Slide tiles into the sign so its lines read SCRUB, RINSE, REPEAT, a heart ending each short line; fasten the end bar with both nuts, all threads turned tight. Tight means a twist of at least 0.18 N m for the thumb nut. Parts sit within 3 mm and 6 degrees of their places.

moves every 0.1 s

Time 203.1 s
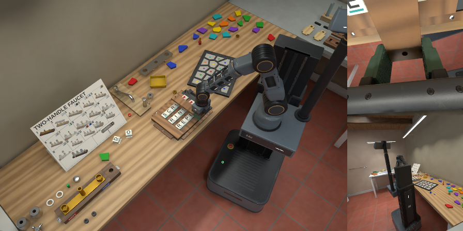C554 R530831490500600499568501574046e592722486

R532501552
R529505549
R525510543
R517513530
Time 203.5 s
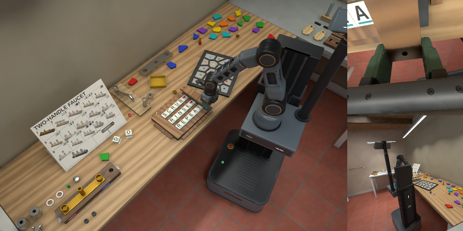C554 R543833510500600499568501573046e598720492

R509513517
R503509507
hold
hold
hold
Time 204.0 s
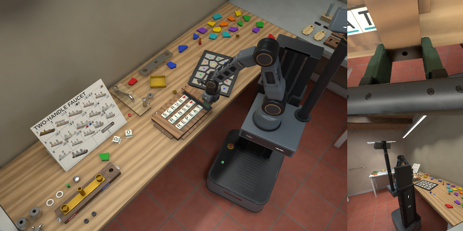C554 R546837514500600500568500574046e596721495

R499508501
R498515501
R498514501
R499509501501500500500
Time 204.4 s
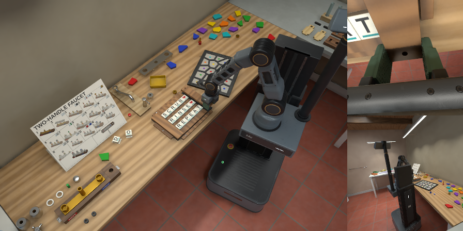C554 R545841515500600500568500574046e592723496

R500508500
R500508500
R500505500
hold
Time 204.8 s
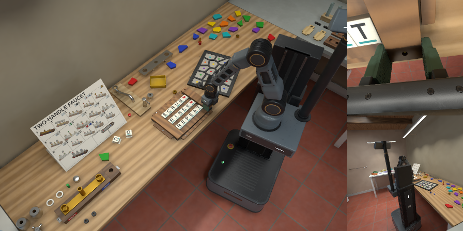C554 R545844515501600500568499574046e590724497

hold
R500504500
R500508500
R500508500
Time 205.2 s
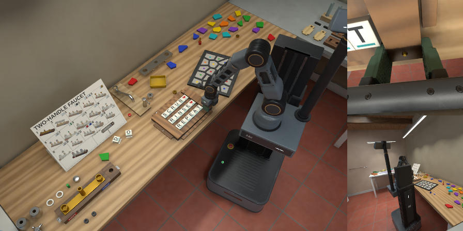C554 R545846515500600500568500574046e588725498

R500506500500500500510
R500503500500500500508
hold
hold
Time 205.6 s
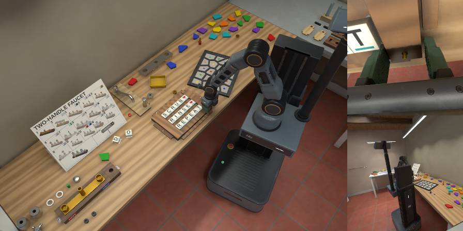C554 R545848515501600500568500574054e587725498

hold
hold
R500493500
R500485500500498500500
R497479502500488500500
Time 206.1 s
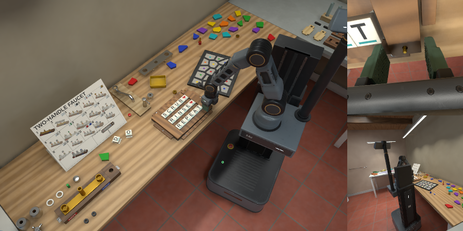C554 R545844515500600500565500576054e590724497

R493478505500476500483
R485482509500467500500
R479487513500463500500
R476493515500462500500
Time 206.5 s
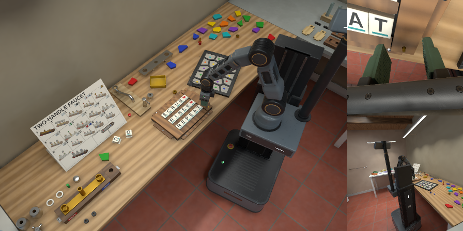C554 R540837518501600500529500596049e592723497

R475496516500462500500
R475498516500462500500
R475499516500462500500
R474500516500462501500
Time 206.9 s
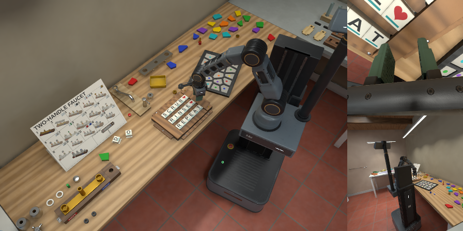C554 R528836526501600500468501595037e585727500

R474500516500462501500
R475500516500462500500
R475500516501462500500
R475500516501462501500
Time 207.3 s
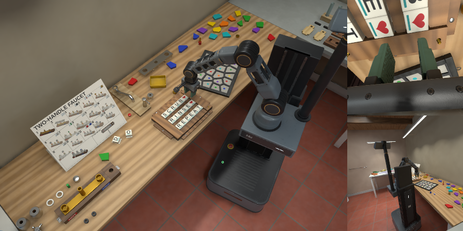C554 R517836533501600500422501563037e578732504

R475499516500462501500
R475499516500461501500
R474500516500461500500
R474501516500462500500
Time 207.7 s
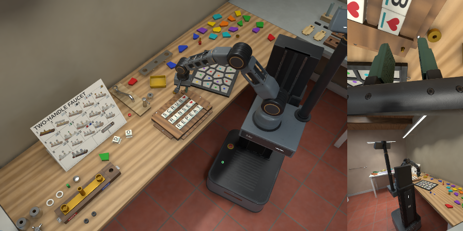C554 R507836540501600500401501512037e572739508

R475502516500463501500
R478504515500465501500
R481506512501468501500
R486508508501476500500
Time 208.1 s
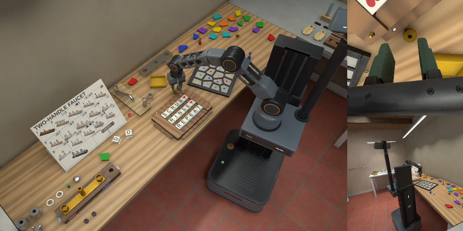C554 R498838546500600500407500464037e566747512

R493507504500485500500
R498504502500493501500
hold
R500500500500500500500
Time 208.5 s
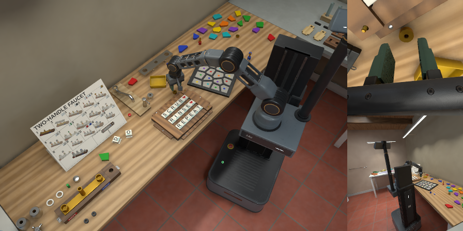C554 R497839547500600500411500455037e564750513

hold
hold
R500511500
R499523500
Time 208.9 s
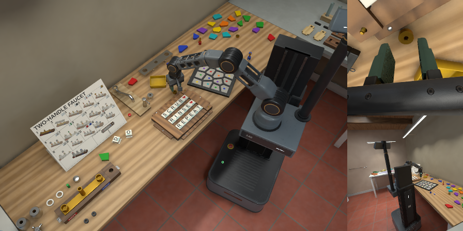C554 R497842547500600500411500455037e564751513

R499527500
R499523500500500500493
R500515500
R500508500
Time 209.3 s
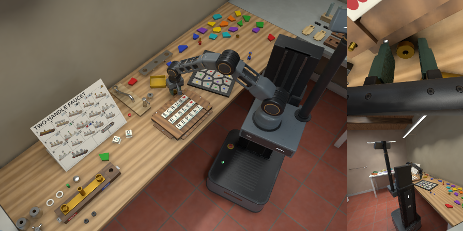C554 R496850547501600500411501455036e561755514

R500507500
R498506499500500501480
hold
hold
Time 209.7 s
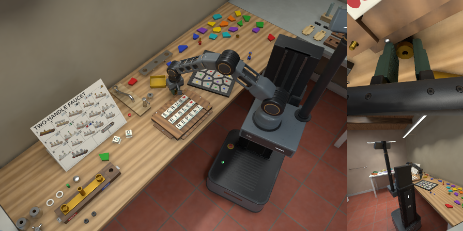C554 R496850547501600500411501455025e561756515

hold
hold
R499506499500500501513
hold
hold
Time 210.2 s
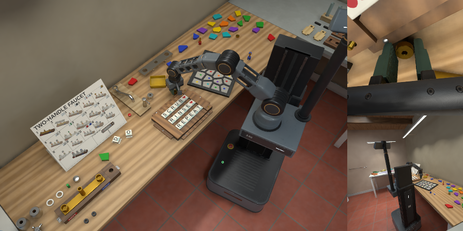C554 R496850547501600500411501454027e561756514

hold
hold
hold
R504503500
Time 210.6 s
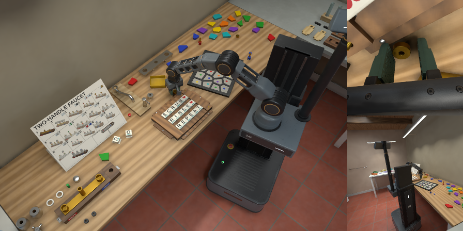C554 R495850547500600500411500455036e561756514

R504497500
R504488500
R502478500
R500475499
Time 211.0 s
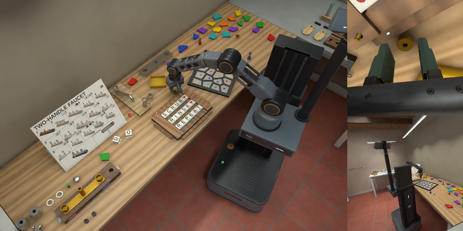C554 R496845547500600500411500455037e563753514

R500478500
R500485500
hold
hold
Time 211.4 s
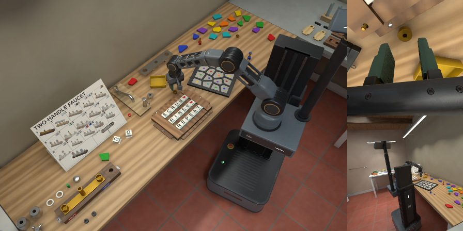C554 R496838547500600500411500455037e564750513

hold
R500513501500496500500
R500525501500492500500
R500529501500492500500
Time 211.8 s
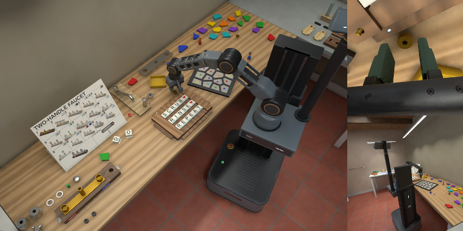C554 R496845547500600500414500448037e563752514

R500524501500496500493
R501516500
R500509500
hold
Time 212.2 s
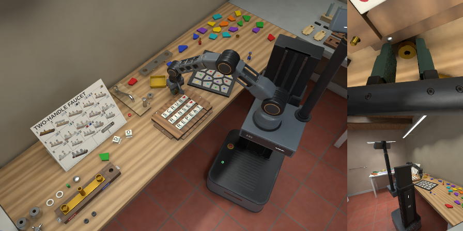C554 R497850548501600500416501446031e561756515

R498506499500500501481
hold
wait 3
R498505498500500501513
hold
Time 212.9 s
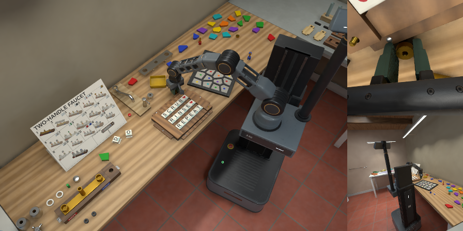C554 R497850548501600500416501446024e561756515

hold
R499505499
hold
hold
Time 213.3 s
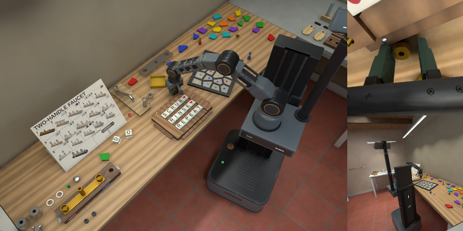C554 R496850547500600500416500446036e561756514

R503502501
R503496502
R503487502
R501477500
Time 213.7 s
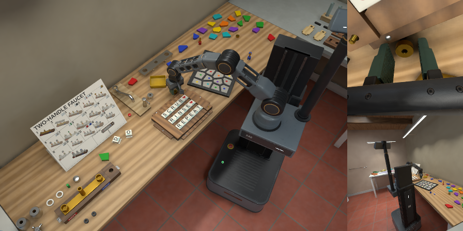C554 R497848548500600500416500446038e562754514

R500475498
R500478499
R500485500
hold
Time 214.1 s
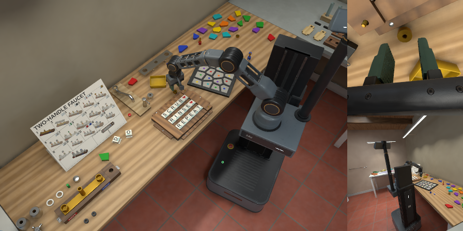C554 R497839548500600500416500446038e564750513

hold
hold
R499506501500491500500
R498513502500482500500
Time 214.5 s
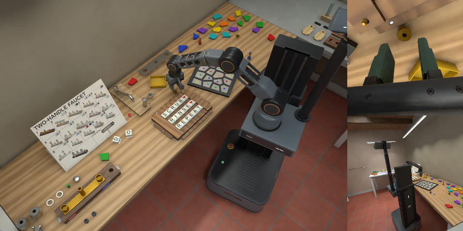C554 R496839548500600500418500442038e564750513

R498517503500482500500
R499516502500486501500
R500518501500492500500
R500520500500497500493
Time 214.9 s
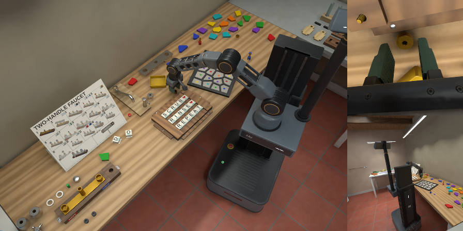C554 R496846548500600500432500427038e562755515

R500516500
R500509500500501500475
R500503500
hold
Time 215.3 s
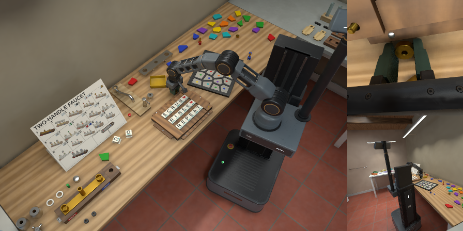C554 R496851549500600500432500427025e561757515

hold
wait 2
R500495500
R501486500
R507473499
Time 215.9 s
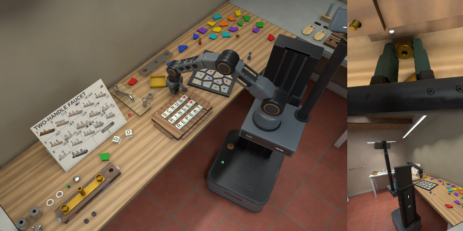C554 R496849549500600500432500427025e561755515

R516465498500499500500
R528470497
R536482497
R530495498
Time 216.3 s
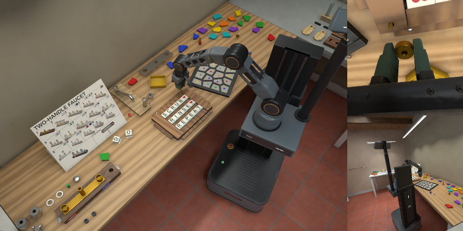C554 R506837547500600500433500426025e570743512

R518503499
R507505499
hold
hold
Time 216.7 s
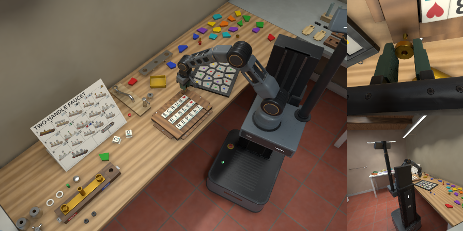C554 R511838547500600500433500426025e573740512

hold
R499507500
R499512499
R499512499
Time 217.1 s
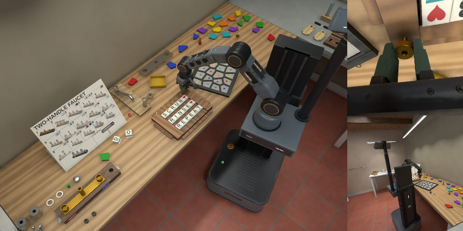C554 R511841547500600500433500426025e571742513

R500508500
R501507500
R500507500
R500504500
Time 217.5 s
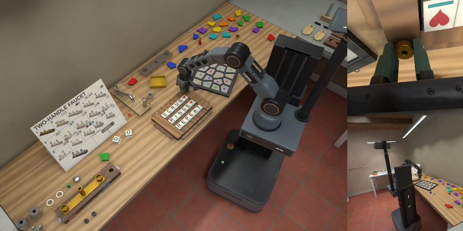C554 R511844547500600500433500426025e570743513

hold
hold
R500502501500524500500
R501502501500549500500
R502502501500561500500
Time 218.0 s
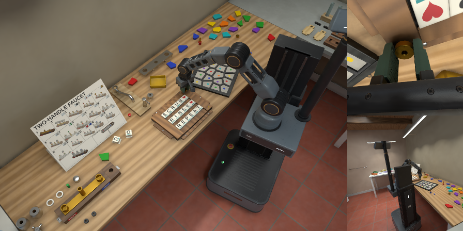C554 R511844547500600500412500452025e570743513

R502502501500562500500
R502502500500562500500
R502502499500562500500
R502502499499563500500
